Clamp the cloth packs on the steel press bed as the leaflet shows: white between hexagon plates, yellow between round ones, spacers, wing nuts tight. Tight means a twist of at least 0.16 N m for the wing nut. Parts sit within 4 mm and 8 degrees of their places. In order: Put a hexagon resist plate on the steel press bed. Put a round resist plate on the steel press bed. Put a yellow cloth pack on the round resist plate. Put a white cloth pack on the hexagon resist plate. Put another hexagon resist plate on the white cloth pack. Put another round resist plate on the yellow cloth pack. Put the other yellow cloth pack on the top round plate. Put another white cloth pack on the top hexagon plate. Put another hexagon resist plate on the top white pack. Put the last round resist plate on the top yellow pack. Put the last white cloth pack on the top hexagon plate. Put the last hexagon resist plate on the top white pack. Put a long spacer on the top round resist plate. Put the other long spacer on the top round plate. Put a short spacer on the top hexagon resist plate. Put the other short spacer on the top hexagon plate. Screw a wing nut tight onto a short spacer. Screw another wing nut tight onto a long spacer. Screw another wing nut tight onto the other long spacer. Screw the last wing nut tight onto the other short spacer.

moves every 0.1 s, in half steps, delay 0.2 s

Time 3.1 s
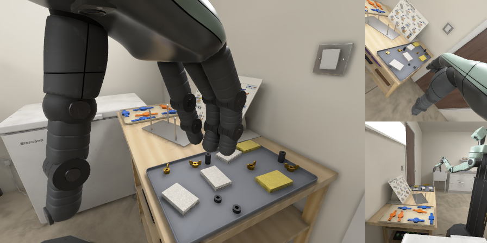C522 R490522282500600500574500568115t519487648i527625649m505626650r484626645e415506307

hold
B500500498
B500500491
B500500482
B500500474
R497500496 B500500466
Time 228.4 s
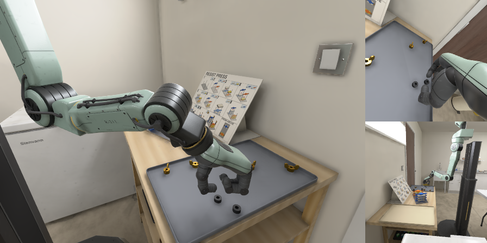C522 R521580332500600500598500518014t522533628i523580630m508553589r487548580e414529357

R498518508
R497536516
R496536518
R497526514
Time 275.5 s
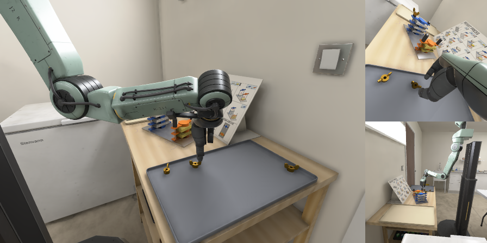C522 R511577373500600501502499600019t520530649i520583650m508553589r486549580e431525359

hold
hold
R487516502
R477530501
R482536500
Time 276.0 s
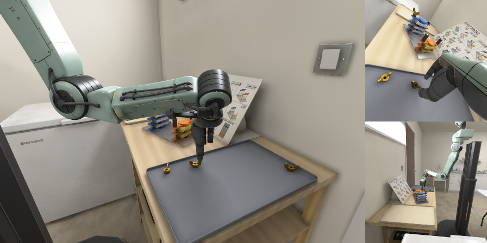C522 R511577373500600500502500600019t520530649i520583650m508553589r486549580e431525359

R494536501
R500532500
R502524500
R500512500
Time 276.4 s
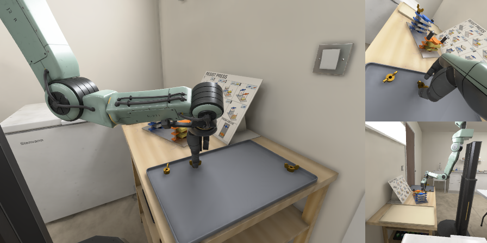C522 R507584374500600500502500600019t520530649i520583650m508553589r486549580e428526359

hold
hold
Rt500503500i501496500
R500502500498498500500t500505500i501494500
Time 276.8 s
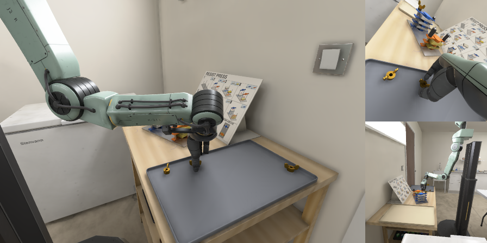C522 R507587374500600501502499600018t520530649i520583650m508553589r486549580e428526359

hold
R498502498t500504500i501493500
Rt500504500i501492499
Ri501492499
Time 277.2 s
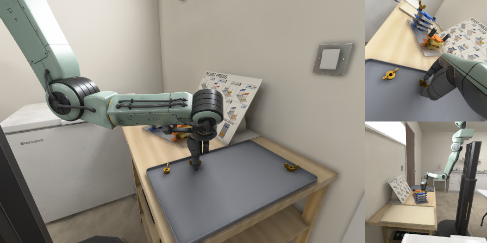C522 R507587374500600500501500600013t520534649i520581651m508553589r486549580e428526359

Rt500504500i501491499
Rt499504500
Rt499500500i500498500
Rt500504499i501495498m500500499r500500499
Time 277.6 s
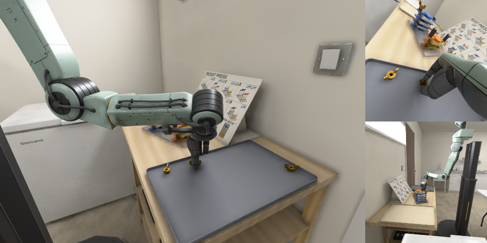C522 R507587374500600500501500600008t520537649i521576651m508553589r486549580e428526359

Rt501507498i501492498m500500496r500500496
hold
Ri501491498m500500496r500500496
Rt500507498m500500496r500500497
Rr500500497
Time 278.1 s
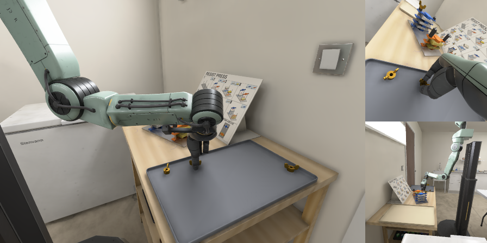C522 R507587374500600500501500600006t520538649i521574651m508553586r486549576e428526359

Rm500500496r500501497
hold
R500486500m500500496r500501497
R500454502
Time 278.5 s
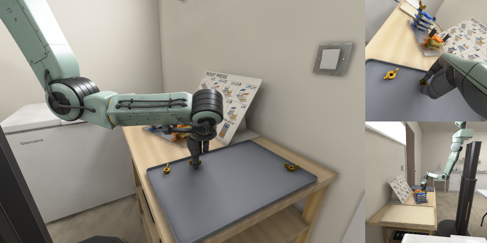C522 R507587374500600500501500600006t520539649i521574651m508553582r486549572e428526359

R494424519500502500500t501505499i501494498r500501499
R482410547500504500500t501504499i501495498m500500501r500500501
R469410573500504500500t501505499m500500502r500500502
R463420590t500506499i500494499
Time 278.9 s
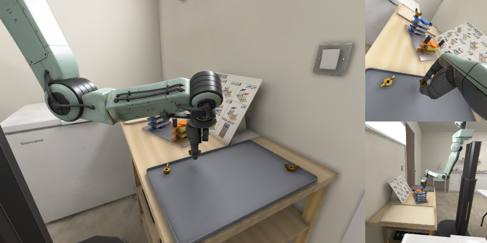C522 R506575376500600500503500600006t520538649i521573651m508553578r486550570e427526360

R461434602502504502500t500507498
R458448608502504502500i501492498m500500499r500500499
R456464605502504500500r500501498
R457482601m500500498
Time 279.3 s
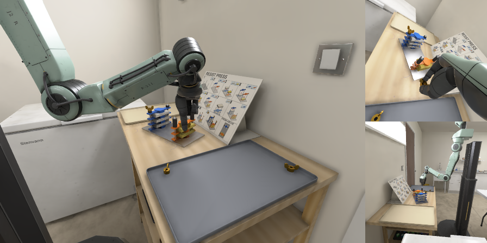C522 R498559397501600499506501600006t520538649i521574651m508553580r486550572e421528365

R466494585504502501500i501493498
R475502560
R487502536502502500500
R494502517502502500500t501506499i501494499
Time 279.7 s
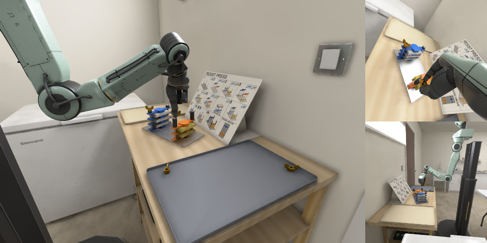C522 R490555416501600499507501600006t520538649i521573650m508553578r486551570e415529369

Ri501495499m500500501
R498500502t500505499i500496499m500500502r500499501
Rt500505499m500500503r500499502
R500500500
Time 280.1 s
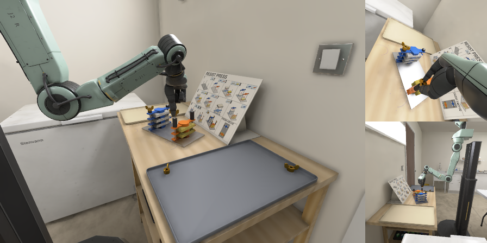C522 R488556420500600500508500600006t520538649i521573651m508553578r486551570e413530369

Rm500500502r500500502
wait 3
R500502500
R500506500
R500510500
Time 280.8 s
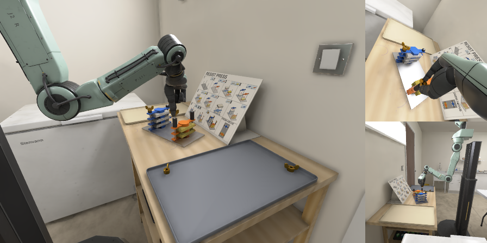C522 R488556420500600500508500600006t520538649i521574651m508553582r486550572e413530369

R500508500
R500506500
R500506500
hold
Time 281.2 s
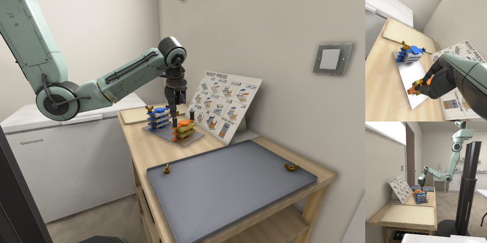C522 R488557420500600500508500600006t520538649i521574651m508553582r486550573e413530369

R500502500
hold
hold
R498502500500526500500
R498502500500552500500
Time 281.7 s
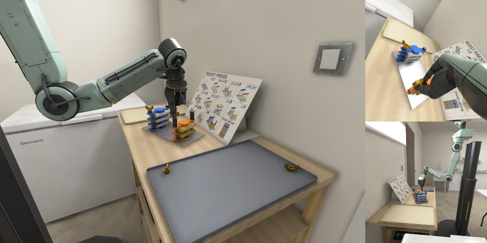C522 R488558420500600500508500600006t520538649i521574651m508553582r486550573e412530369

R498500500500564500500
R500500498500570500500
R502500498500568498500i501493498
R502500498500560498500t501505499i501492498m500500499r500500499
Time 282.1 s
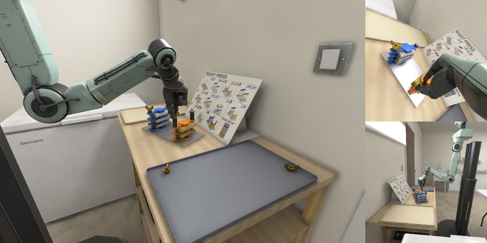C522 R488558420499600500539500592005t519539649i521574651m508553582r486550573e404531367

R500500498500544498500t502506499m500500498
R500500498500522498500r500500498
Rm500500498
R500500498r500501498
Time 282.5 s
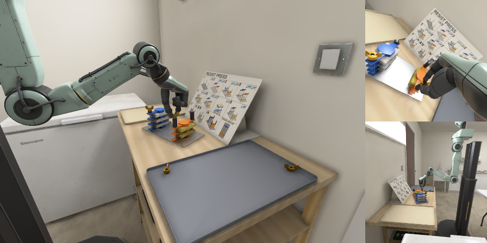C522 R488558420499600500572500569005t519539649i521573651m508553581r486550572e395531364

Rt502506498m500500498
R498500500t501503499i501496499m500500499
R493498503500498500500t500501500i500499500m500500501r500499501
R492498509500496500500t500499500i500501500
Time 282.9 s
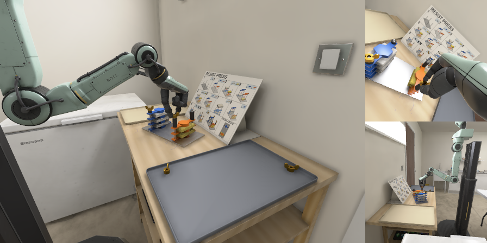C522 R488558420500600500576500565005t519539649i521573651m508553579r486551570e394531364

R495498515500496500500
R498498520500496500500t500498500i500500499
R503498525500496500500i499502500
R511498527500496500500t501496500i499505500
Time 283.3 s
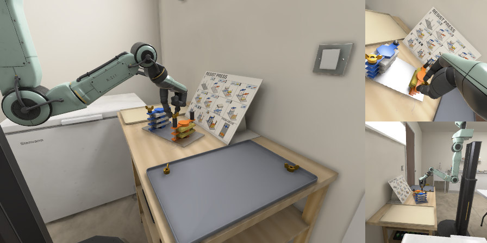C522 R487558422500600500575500566006t519538649i521574651m508553580r486550571e395531364

R521496529500496500500t502494500i499508500m500500503r500499504
R527496528500496500500t503491499i499509499m500501504r500499506
R535498519500496500500m500502505r500499507
R538500506500496500500m500501504
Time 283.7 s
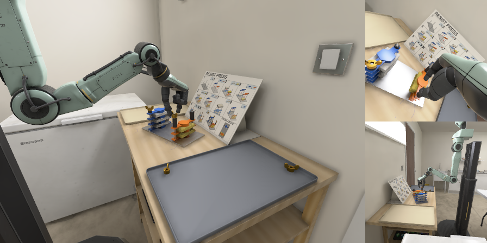C522 R489558427500600500573500569018t518529650i520579651m508553580r486550571e399531366

R537500489500496500500i500501500r500500503
R528500475500496500500t495505499m500500502
R518502463500496498500t492505499m500500502
R502504460500494498500t490502499
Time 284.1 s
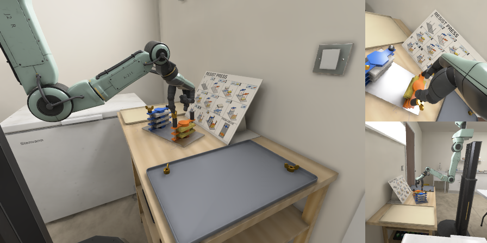C522 R496557429499600500571501571029t529521649i520585650m508554586r486549578e406530369

R485504462500494500500t490499500m500499501
R471504474t491495501m500499501
R464502488500496500500t495494501m500499501
R463502503500494500500t498494501m500499502
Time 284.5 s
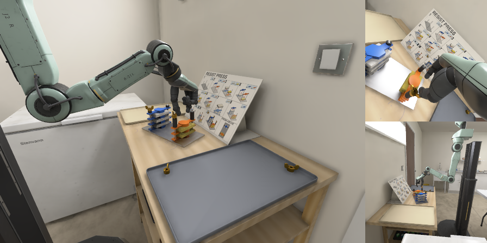C522 R497557422500600500569500573018t519532647i520585650m508554588r486549579e405531368

R468502516t501495501
R476500528500496500500t503496502
R489500534500496500500t505497501
R505500536500496500500t507500501
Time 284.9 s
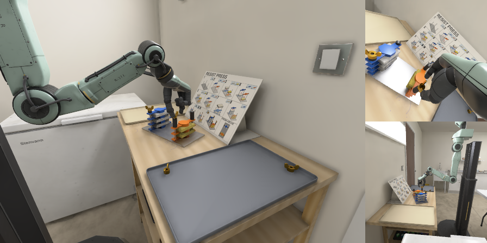C522 R491558421500600500566500575022t513527647i520585650m508552589r486549579e399531366

R518500532500496500500t507502501
R528500522t506505500
R535500507502496500500t504508500
R536500493t501509499
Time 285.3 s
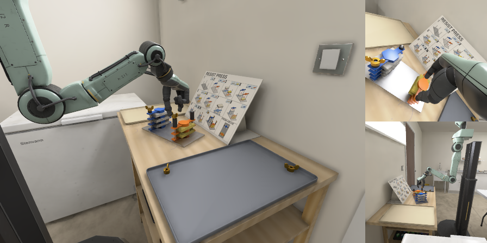C522 R490558429500600499564500577030t518520649i520585650m508552590r486549579e402531367

R531500478500496500500t497508499
R521502468t493507499
R508502463500496498500t492502499
R491502463500494498500t491499499
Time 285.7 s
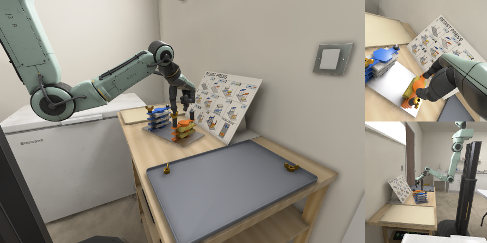C522 R496558429499600500562500579021t527528649i520585650m508552590r486549579e408530370

R478502469t492494500
R468502479498496500500t495492501
R462502494500496500500t498491501
R465502511500496500500t500493501
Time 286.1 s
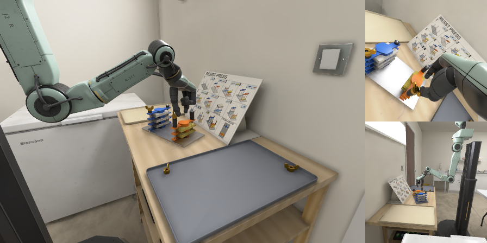C522 R496558423500600500560500580015t519535647i520585650m508552590r486549579e405530368

R472502525500496502500t502494501
R483500531500496502500t504496501
R499500536500496500500t506499501
R514500533500496500500
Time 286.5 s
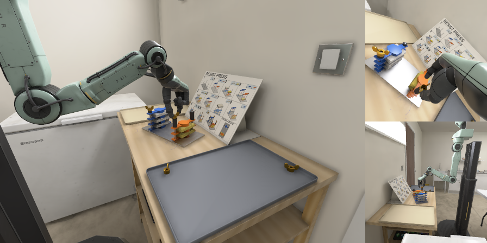C522 R489558423500600500557500582023t514526648i520585650m508552590r486549579e400531366

R525500526500496500500t506504500
R532500513502496500500t504507500
R537500499502496498500t500509499
R534500484500496498500t497509499
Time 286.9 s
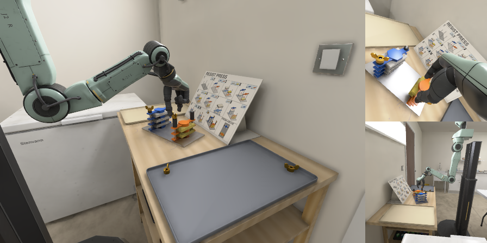C522 R489558430500600499555501584030t520520649i520585650m508552590r486549579e405530369

R526500471t493508499
R513502464500496500500t492504499
R498502461500494500500t491500499
R482502466t492496500
